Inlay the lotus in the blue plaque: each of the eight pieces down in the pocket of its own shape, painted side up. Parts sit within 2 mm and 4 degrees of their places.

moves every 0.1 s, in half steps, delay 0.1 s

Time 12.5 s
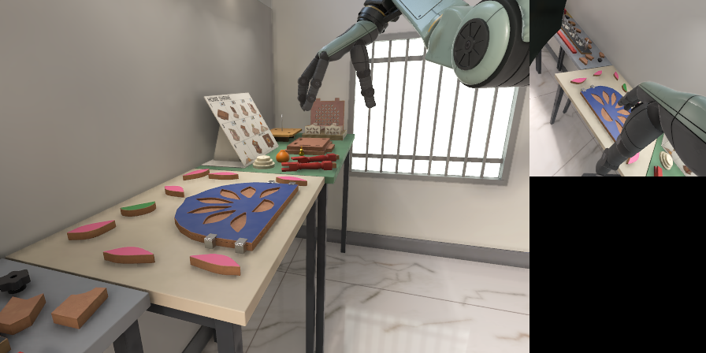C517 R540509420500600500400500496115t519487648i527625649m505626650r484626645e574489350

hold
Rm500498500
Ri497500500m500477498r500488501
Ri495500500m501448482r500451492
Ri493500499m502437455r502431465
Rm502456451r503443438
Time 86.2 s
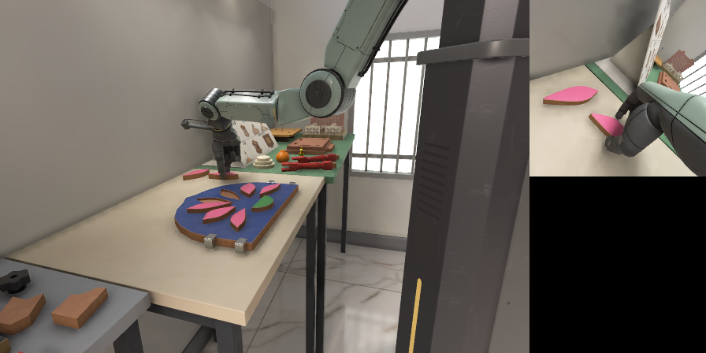C517 R464568503500600500514500599024t519526649i520586650m508552589r487549580e534504424

R500500500t500504500i500495500
Rt500504500i500495500
Rt500504500i500494500
Rt500502499i500497499
Rt501506498i501493498m500500498r500500498
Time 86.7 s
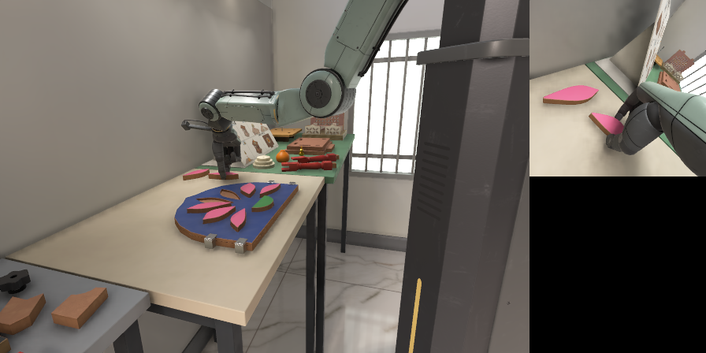C517 R464568503500600500514500599019t519529649i520582651m508552589r487549580e534504424

Rt501511497i502490497m500500496r500500496
Ri501491498
R500494500m500500496r500500496
R500488500i501491498m500500496r500500497
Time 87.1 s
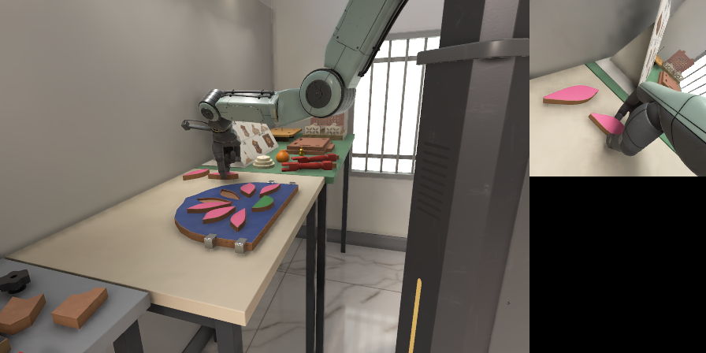C517 R464568503500600500514500599018t520530648i520581650m508552585r487549575e535504424

R502478499m500500496r500500497
R502468499m500500496r500501497
R500468500
R500474500m500500496r500501497
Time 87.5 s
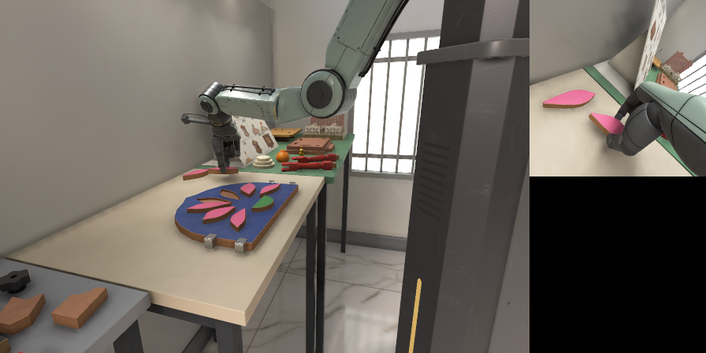C517 R464562503500600500514500599018t520530648i520581650m508552580r487550571e535504423

R500486500
Rm500501497r500501497
hold
hold
R499496498500496500500
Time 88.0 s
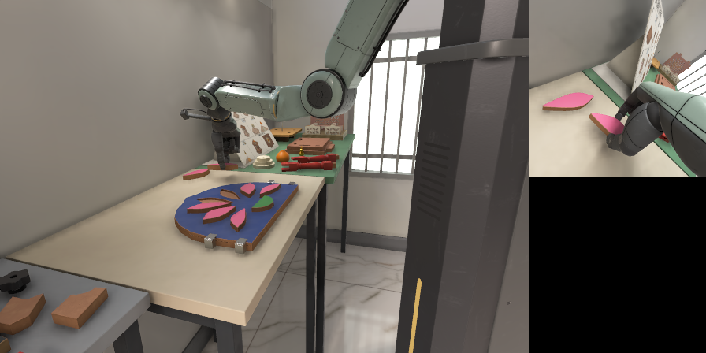C517 R464560503500600500514500599018t520530648i520581650m508553576r487551568e535504423

R501492491500490500500
R504488480500474500500
R504486467500458500500
R509488455500446500500
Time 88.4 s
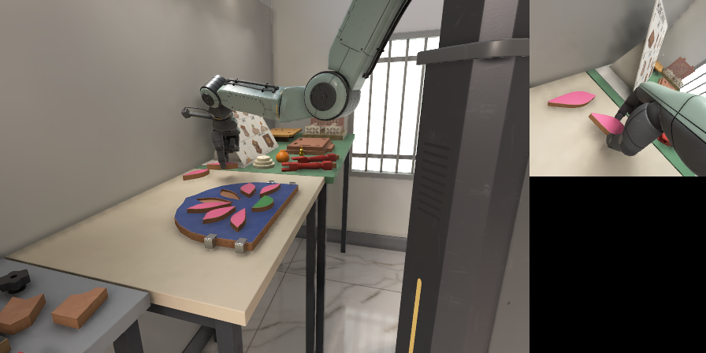C517 R464559501500600500504500600018t520530648i520581650m508553576r487551568e538506421

R508490447500436500500
R508496445501432502500
R508500447499432503500
R509500449498434501500
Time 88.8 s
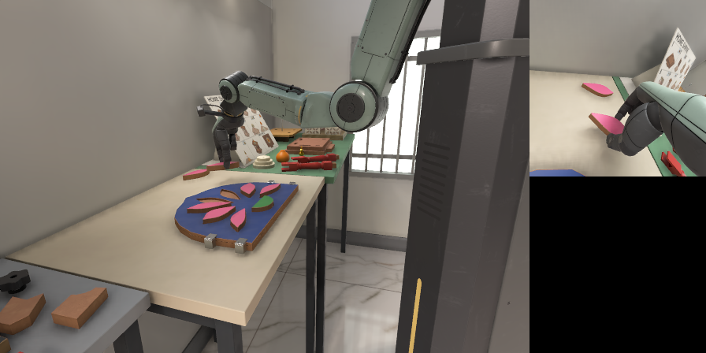C517 R466557489500600501453500588018t520530648i520581650m508553576r487551568e554512412

R509500449498434501500
R508502447498434501500
R509502449498434501500
R508500447498432501500
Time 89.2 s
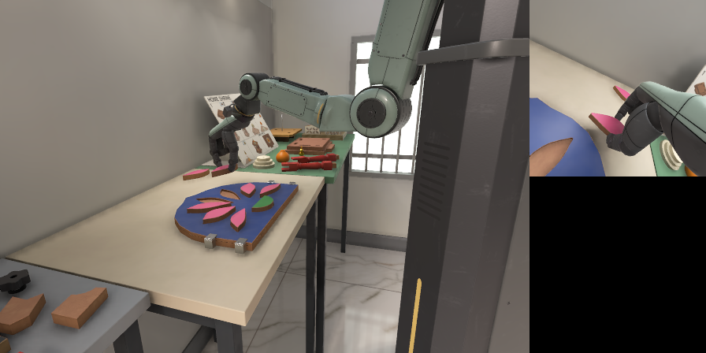C517 R468557478500600501420500560018t520530648i520581650m508553576r487551568e559514409

R508500445498430501500
R508500445498430501500
R508502445497428499500
R507504443497428499500
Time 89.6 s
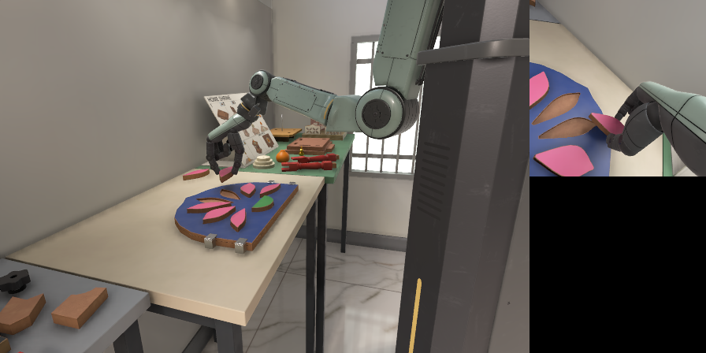C517 R470557467500600501401499512018t520530648i520581650m508553576r487551568e561514408

R508504445497430499500
R507508451497438499500
R506514458497448499500
R505518471497464497500
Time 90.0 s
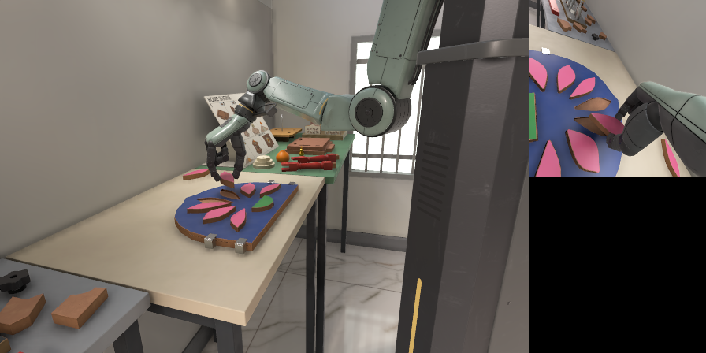C517 R471558455499600502408500461018t520530648i520581650m508553576r487551568e558513411

R503516484497480499500
R500512494497490499500
R501508497
R500502500
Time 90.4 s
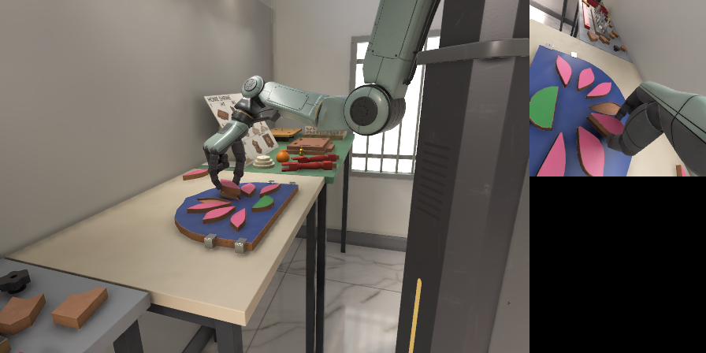C517 R472561450500600500417500444018t520530648i520581650m508553576r487551568e556513413

R500502500
hold
hold
hold
R500504500500504500500
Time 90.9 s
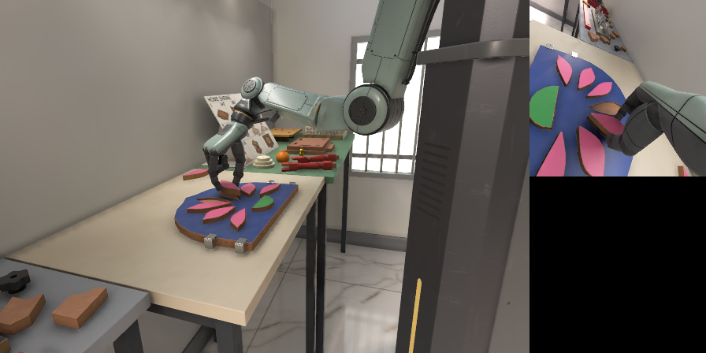C517 R472562450500600500417500444018t520530648i520581650m508553576r487551568e556513413

R500508500
R502512499500502500500
R502512499
R500508500
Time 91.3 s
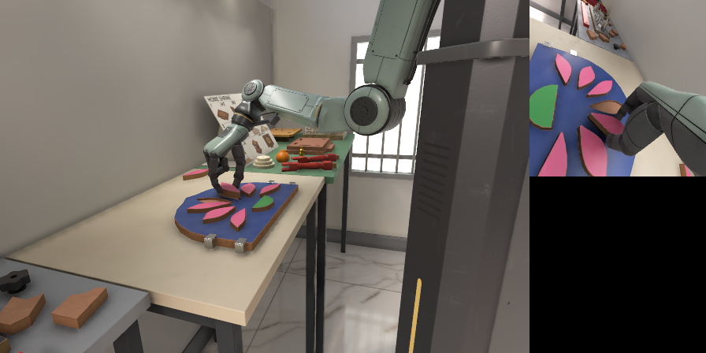C517 R472564450501600500416500446018t520530648i520581650m508553576r487551568e557513413

R499504503
hold
R500500500
hold
hold
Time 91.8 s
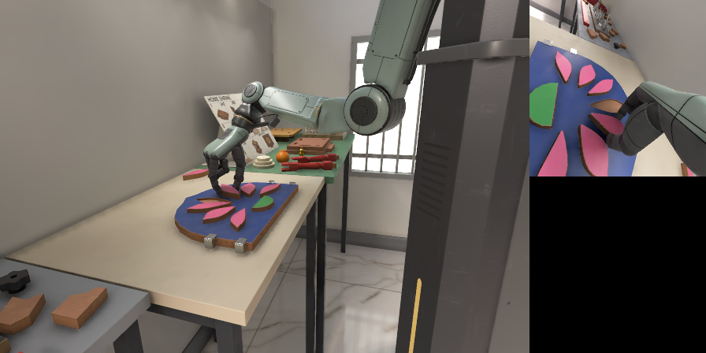C517 R472565451501600500416500446018t520530648i520581650m508553576r487551568e557513413

Rt501507499i501493498m500501500r500501500
R500502500t500502500i500498500m500501500
Rt500499500i500501500m500499500r500499500
R499500498m500499500r500499500
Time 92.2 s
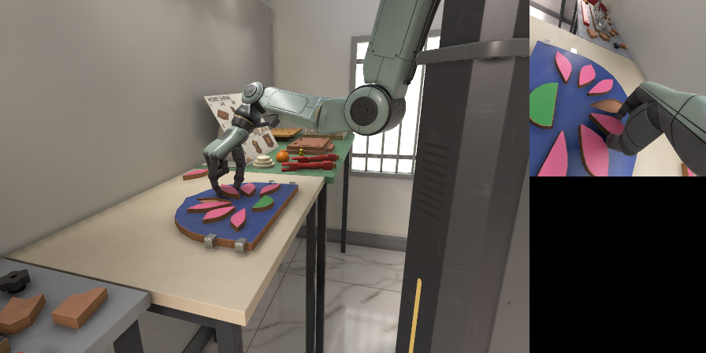C517 R472565451501600500416500446020t519529648i520582650m508554576r487551568e557513412

Rt500499500i500501500
hold
Rt500497500i499503500
Rt500497500
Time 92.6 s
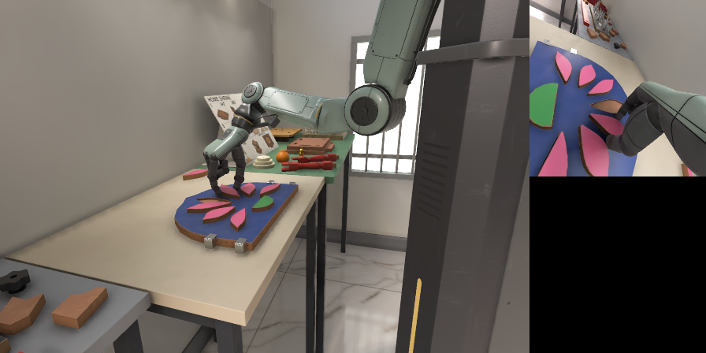C517 R472565450500600500416500446021t519528648i520583650m508553576r487551568e557513412

Ri500504500m500499505r500499504
Rm500499506r500499505
Ri500501500
R500494500t501495500i500504500m500500505r500499504
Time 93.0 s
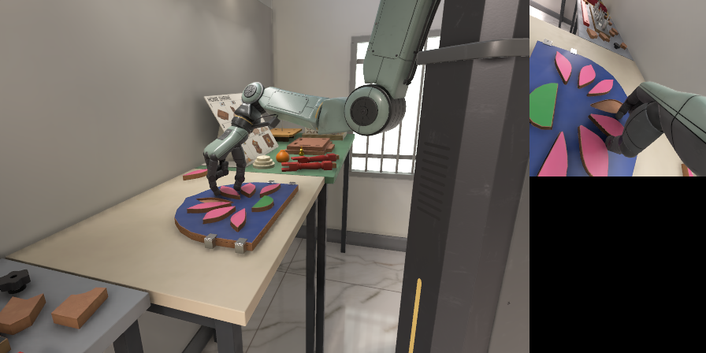C517 R472565450500600500416500446025t519526648i520587650m508552581r487550572e557513412

R500486500t501490500i500507500m500500506r500499505
R501478502500502500500t501488500i500507500m500500506r500499505
R499474504500504500500t500490501r500500504
R492476520500512500500t500493501m500501502
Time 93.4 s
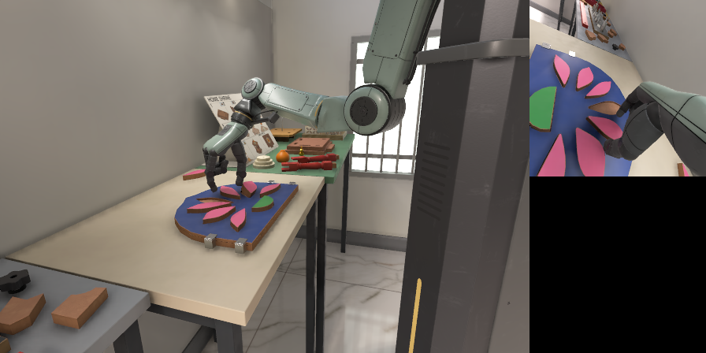C517 R472561451500600500415500447037t520516648i520594650m508552588r487548578e557513412

R479482538500524500500t500498500
R465492566500540500500t500503500r500500501
R453498589500554500500t500505500
R445498604501564502500
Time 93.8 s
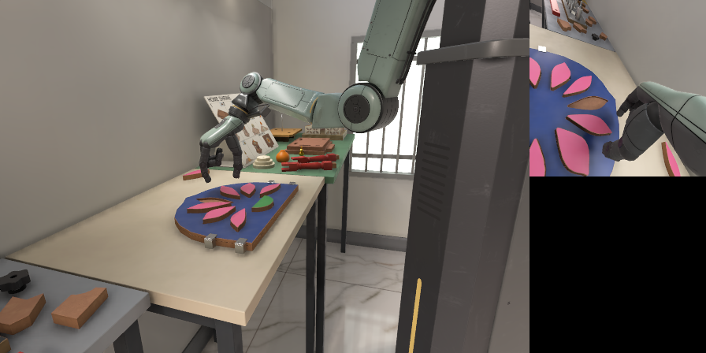C517 R466558461501600500405501468041t520514649i520595650m508553589r487549579e554512416

R441498611503568501500
R440500614503570501500
R439500612503570501500
R443500609503568501500
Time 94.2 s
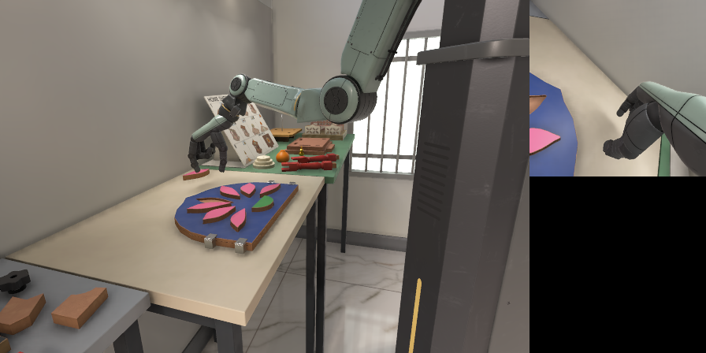C517 R453559485501600499402501518038t520517649i520595650m508553589r487549580e546508424

R444502606504566501500
R450508594504558501500
R459510574504548501500
R474514548504532501500
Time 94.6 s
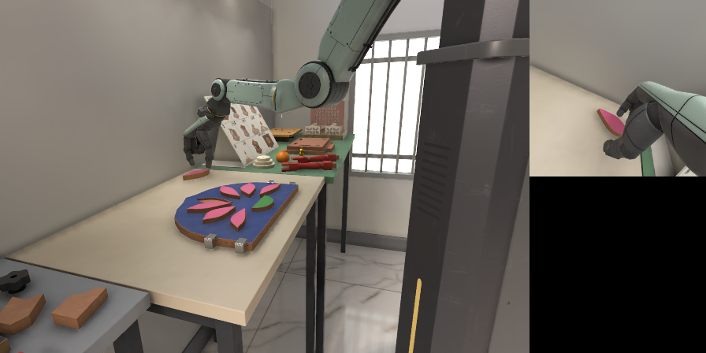C517 R441560507501600498420502560038t520517649i520595650m508553589r487549580e533500434

R486514523503516501500
R496510508503506501500
R499506503
hold
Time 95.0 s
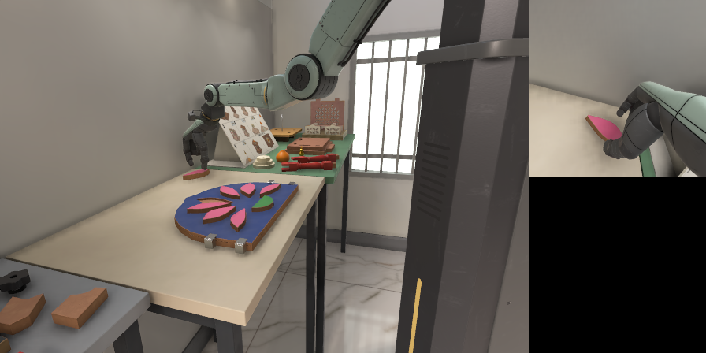C517 R439562512500600499428500569038t520517649i520595650m508553589r487549580e527495438

hold
hold
R500512500i500499500
R502524499t500504500i500495500
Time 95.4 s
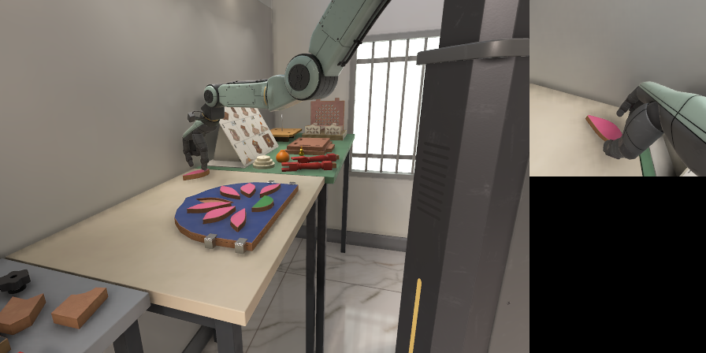C517 R438563512500600500428500569038t520517649i520595650m508553589r487549580e527495438

R502526499
R500522500t500505500i500495500
R498514501t500504500i500495500
Rt500504500i500495500
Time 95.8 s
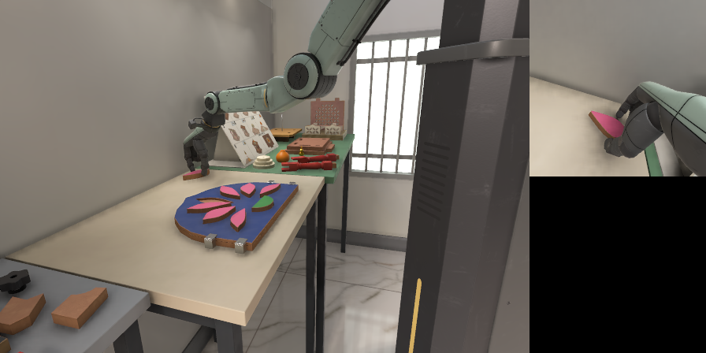C517 R439568512500600500428500569030t519522649i520589650m508553589r487549580e527495438

Rt500504500i500495500
Rt500505500i500495500
Rt500505500i500494500
Rt500505500i501494500
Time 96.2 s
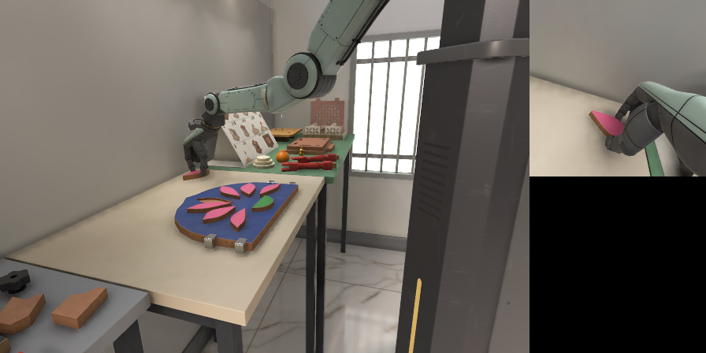C517 R438568512500600500428500569022t520527649i520583650m508553589r487549580e527495438

Rt500503499i500497499
Rt501506498i501494498m500500498r500500498
Rt501510498i501490498m500500496r500500496
R500494500t500511498i501490498
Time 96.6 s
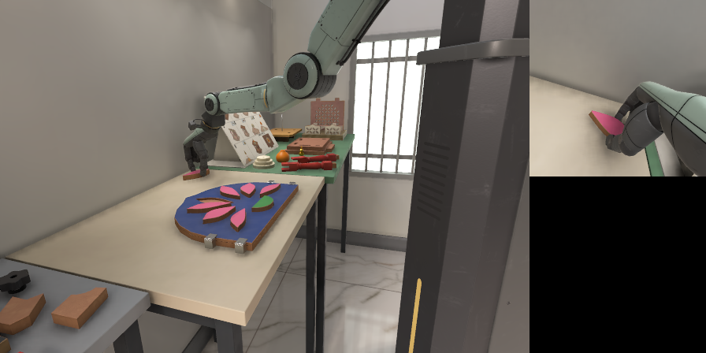C517 R438568512500600500428500569021t520528649i520582650m508553588r487549578e527495438

R500488500m500500496r500500496
R500476500i501490498m500500496r500500497
R502468499t501511498m500500496r500500497
R502468499m500500496r500501497
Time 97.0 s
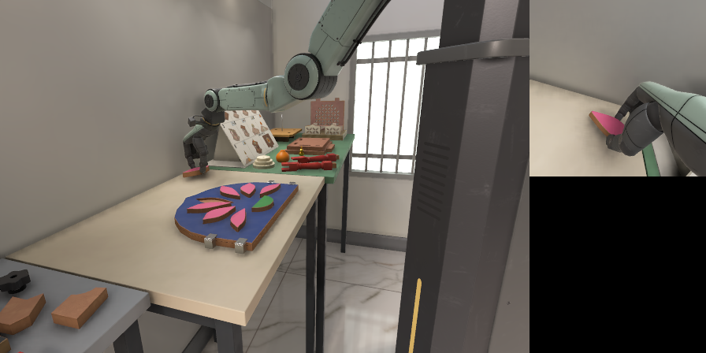C517 R438565512500600500428500569020t519528649i520581650m508553582r487549574e527495438

R500476500
R500486500m500500497r500501497
Rm500500497r500501497
hold
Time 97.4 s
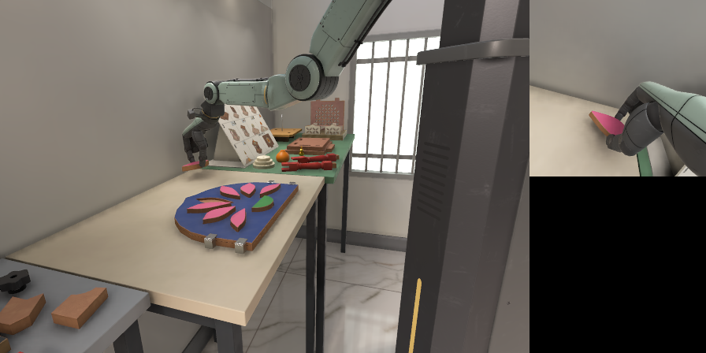C517 R439560512500600500428500569020t519528649i520582650m508553578r487550570e528496437

Rm500501498r500501498
hold
R500496494500496500500
R504492486500490500500
R510488467500476500500
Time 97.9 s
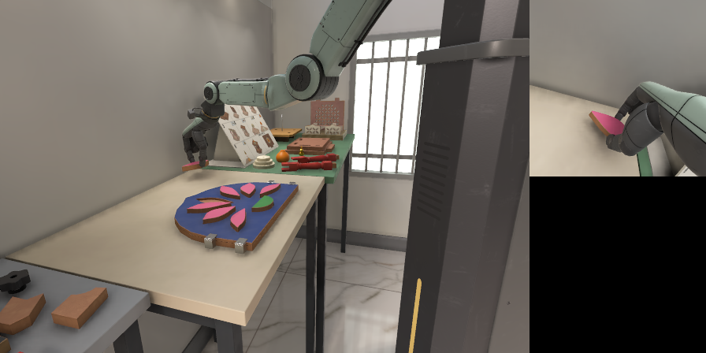C517 R438560511500600500427500568020t519528649i520582650m508554576r487551567e528496437

R517486448500460500500
R524488429500446500500
R528492417498436501500
R531496412497432499500
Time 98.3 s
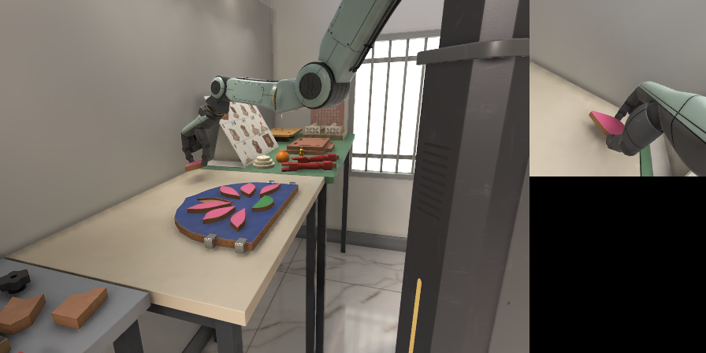C517 R442557501500600501411500545020t519528649i520582650m508554576r487551567e534501433

R529498413497430499500
R528500411498430501500
R529502409497430499500
R530500411497430499500
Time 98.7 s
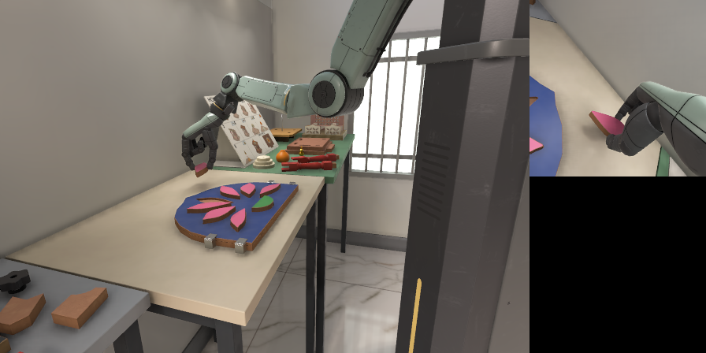C517 R448557482500600501400500495020t519528649i520582650m508554576r487551567e541505428

R530500411496430499500
R528500409497430499500
R528500409497430499500
R530502411497430499500
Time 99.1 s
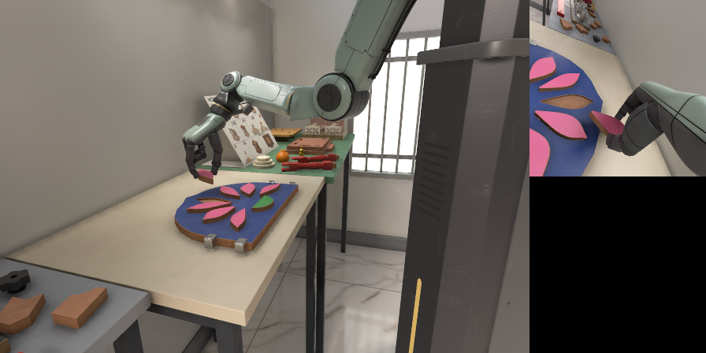C517 R455557462499600501416500445020t519528649i520582650m508554576r487551567e542506425

R529506415497432497500
R524512425497440497500
R518516439497454499500
R513518462497470499500
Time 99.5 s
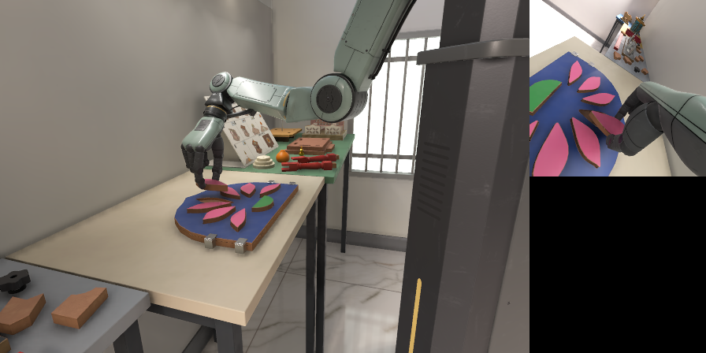C517 R461558444499600501453500412020t519528649i520582650m508554576r487551567e540507422

R507516481499486498500
R502510493499494498500
hold
R500502500
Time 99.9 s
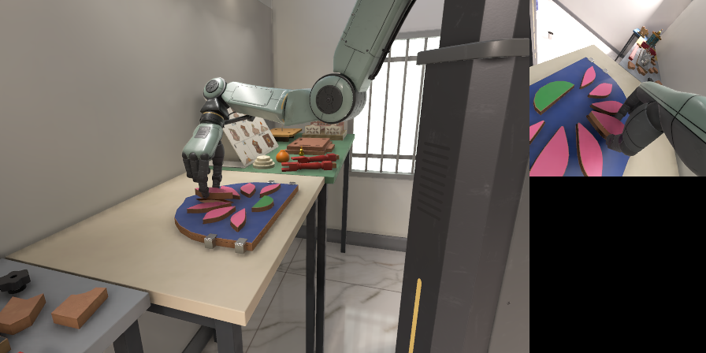C517 R463561438500600500466500406020t519528649i520582650m508554576r487551567e539507420

hold
hold
hold
R501504502500502500500
R501510502t502510498r500501500
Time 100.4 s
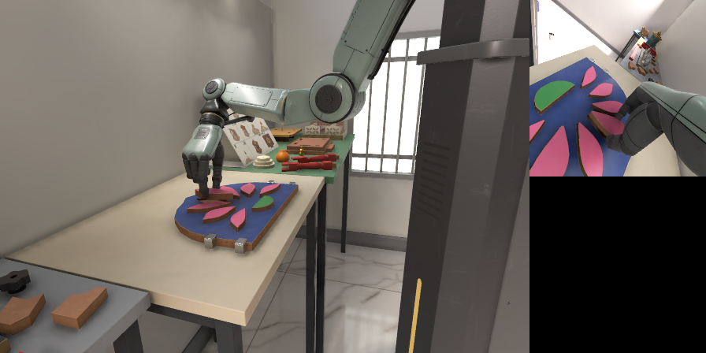C517 R463562438500600500466500406020t519528649i520582650m508554576r487551567e539507420

R500512500
R500510500
R500508500
hold
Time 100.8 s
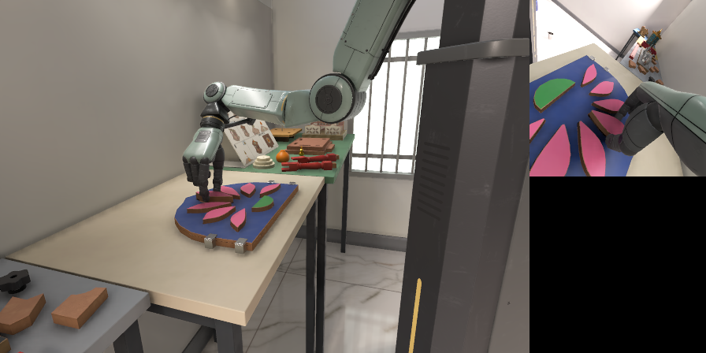C517 R463564438500600500466500406020t520528649i520582650m508554576r487552567e539507420

hold
hold
R500502500t501505499i501495499
Rt500501500i500499500
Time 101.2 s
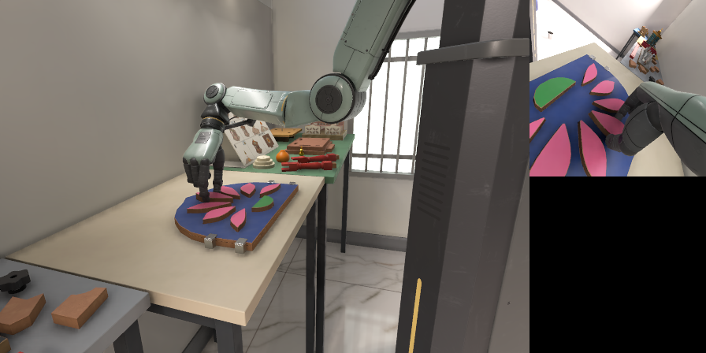C517 R463565438500600500466500406020t520528649i520582650m508554576r487552567e539507420

R500502500t500499500i500501500
hold
Rt500499500i500501500
Rt500499500
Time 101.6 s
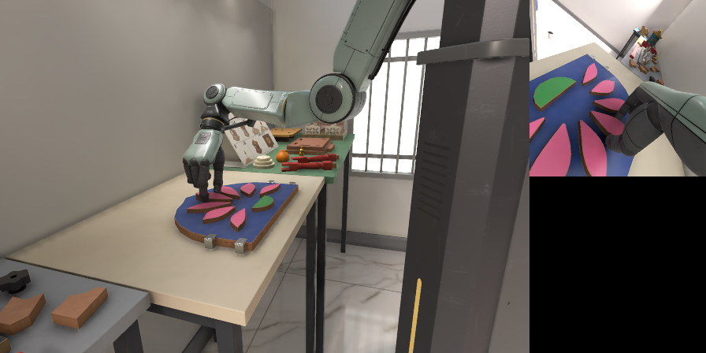C517 R463565438500600500466500406023t520527649i520583650m508554576r487552567e539507420

Rt500495500i499505500m500500501r500500501
Ri499507499m500499506r500498505
Rt500497500i500507499m500498509r500499506
Rt499500500i500503500m500498509r500499506
